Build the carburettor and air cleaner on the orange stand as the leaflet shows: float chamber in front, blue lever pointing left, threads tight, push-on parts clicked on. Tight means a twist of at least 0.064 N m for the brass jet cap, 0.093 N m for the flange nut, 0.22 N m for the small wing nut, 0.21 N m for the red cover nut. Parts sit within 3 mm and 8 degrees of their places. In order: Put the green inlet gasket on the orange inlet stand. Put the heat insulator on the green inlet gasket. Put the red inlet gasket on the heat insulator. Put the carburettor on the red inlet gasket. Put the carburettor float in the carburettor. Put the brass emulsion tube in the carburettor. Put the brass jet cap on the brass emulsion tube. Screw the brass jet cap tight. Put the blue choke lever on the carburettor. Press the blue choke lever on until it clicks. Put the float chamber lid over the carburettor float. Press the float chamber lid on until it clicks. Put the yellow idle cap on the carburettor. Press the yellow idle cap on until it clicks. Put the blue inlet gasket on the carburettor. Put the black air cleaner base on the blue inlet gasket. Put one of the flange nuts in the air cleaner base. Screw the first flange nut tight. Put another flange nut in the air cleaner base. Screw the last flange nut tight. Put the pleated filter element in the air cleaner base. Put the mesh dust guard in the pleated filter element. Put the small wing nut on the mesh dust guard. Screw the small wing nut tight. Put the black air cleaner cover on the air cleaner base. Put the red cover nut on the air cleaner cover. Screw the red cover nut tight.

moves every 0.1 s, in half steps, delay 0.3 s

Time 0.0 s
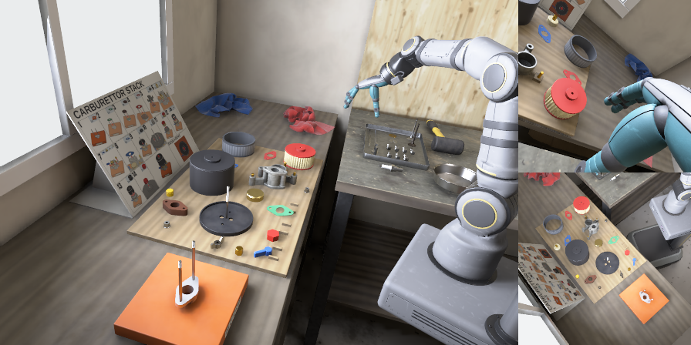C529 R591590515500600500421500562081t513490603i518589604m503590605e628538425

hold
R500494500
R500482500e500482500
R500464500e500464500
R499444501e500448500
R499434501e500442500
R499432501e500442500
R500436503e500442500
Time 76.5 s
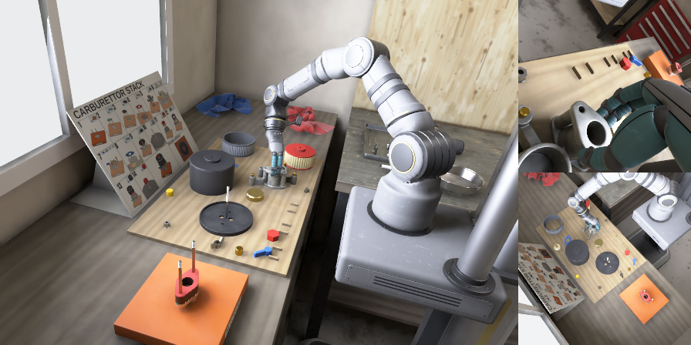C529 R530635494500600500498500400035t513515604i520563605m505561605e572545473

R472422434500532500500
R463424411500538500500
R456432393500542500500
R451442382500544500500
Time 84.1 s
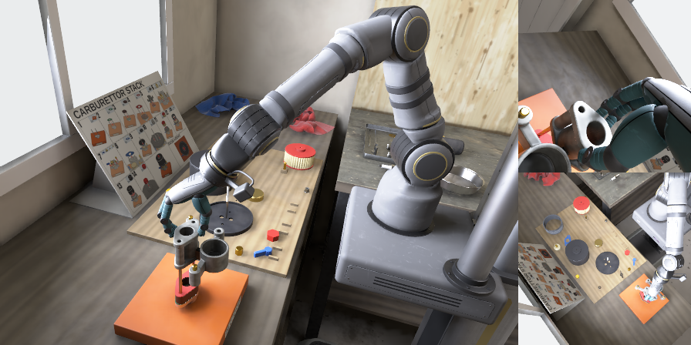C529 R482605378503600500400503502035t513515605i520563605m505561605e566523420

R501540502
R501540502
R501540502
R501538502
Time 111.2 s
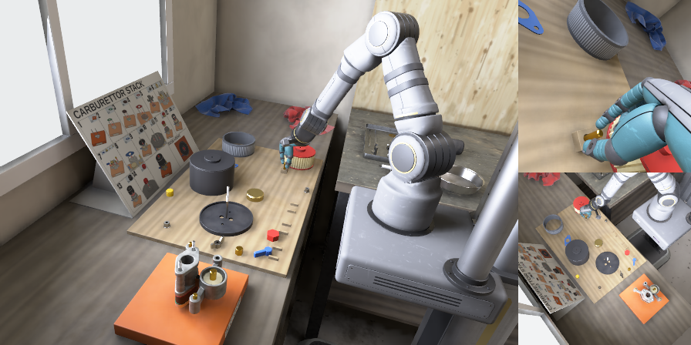C529 R540641516500600500463500593008t512524605i513554605m505536562e578529459

Rt500506500i501494500
Rt500503499i500498499
Rt501506497i501494497m500500499
Rt501509496i501491496m500500497
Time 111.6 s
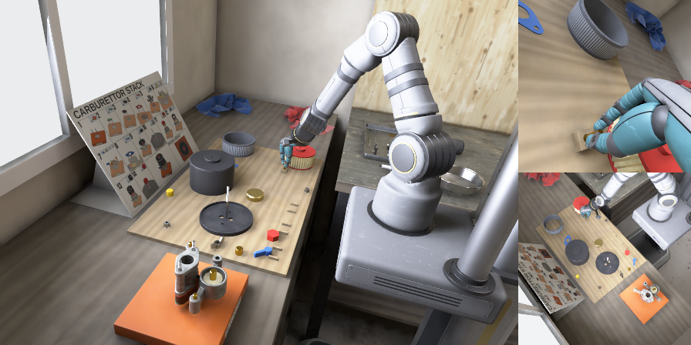C529 R540641516500600500463500593000t512532605i513549606m505536562e578529459

hold
Rt501509497m500500497
Rm500500497
hold
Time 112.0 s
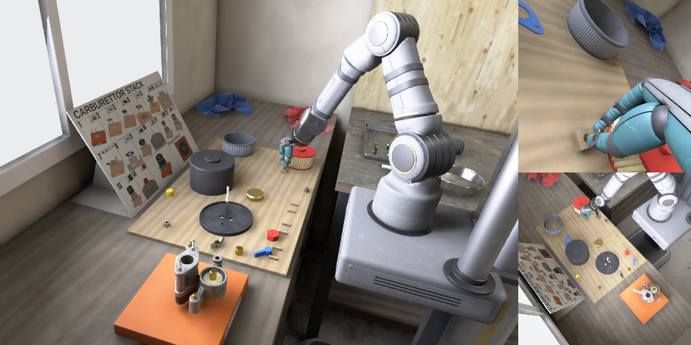C529 R540641516500600500463500593000t513533604i513548605m505537561e578529459

hold
R499480498m500500497
R494462491500498500500
R482448466500492500500
R466446436500484500500m500500498
R448452406500478500500
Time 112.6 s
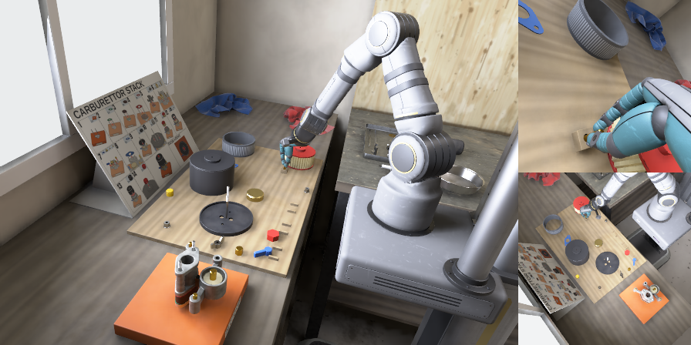C529 R540641516500600500463500593000t512533604i513548605m505537557e578529459

R434458386500476500500
R421464376500474500500m500501499
R418470373498474501500
R416472372498472501500
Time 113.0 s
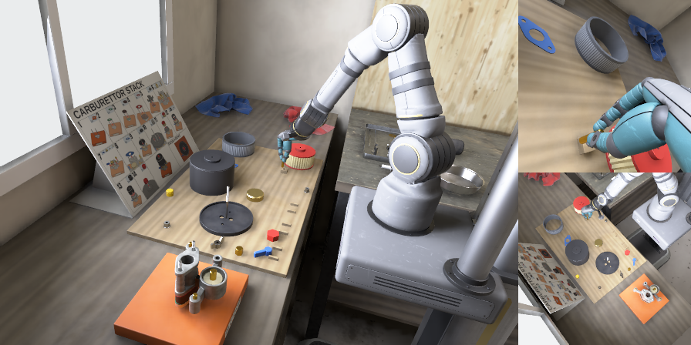C529 R536633509500600501457500590000t512533604i513548605m506537554e579523449

R417474371497472499500
R420472368499472498500
R424472366499472498500
R430472364500472500500
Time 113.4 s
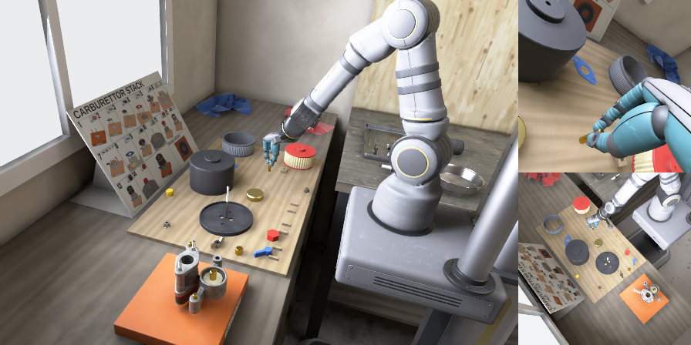C529 R524628490500600501445499584000t512533604i513548605m506538553e579520438

R437472361498472501500
R445472358498472501500
R451472354498472501500
R459472353498472501500
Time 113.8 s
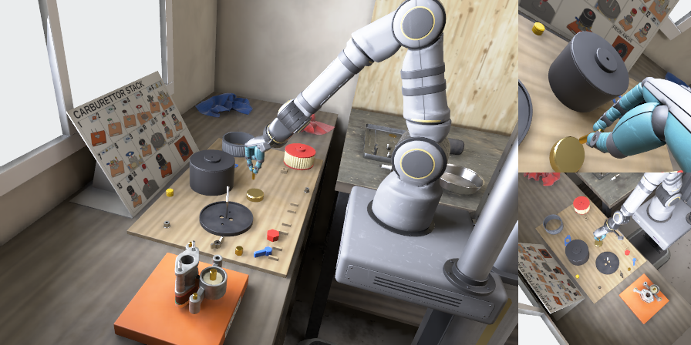C529 R511623469501600501433500574000t512533604i513548605m506538553e580518432

R465472350500472500500
R474472351500472500500
R480472349500472500500
R484472349497472499500
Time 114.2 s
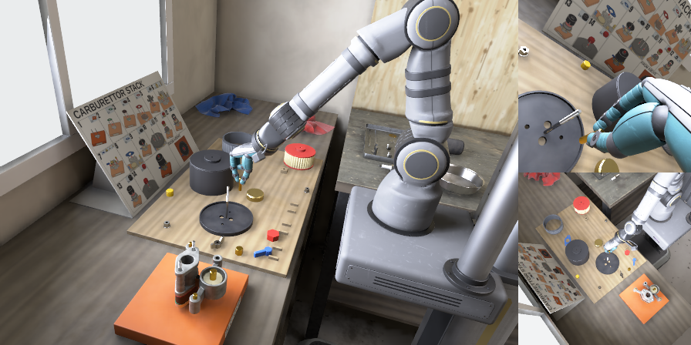C529 R503619447500600501423500563000t512533604i513548605m506538553e581517427

R486472349497474499500
R488476348497474499500
R486480349500474500500
R486494360500474500500
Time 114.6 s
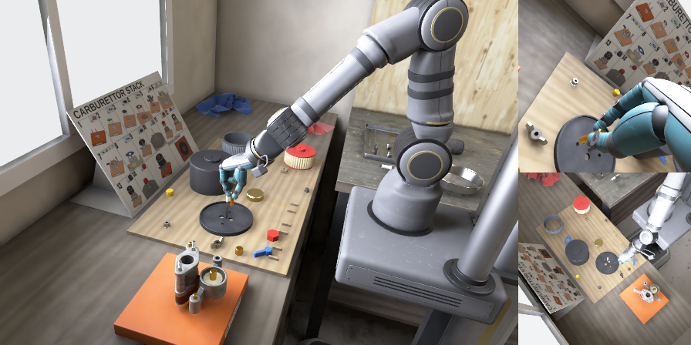C529 R500615423500600501414499551000t512533604i513548605m506538553e582517424

R483508375500476500500
R486526409498480501500
R487536440498484501500
R493530471
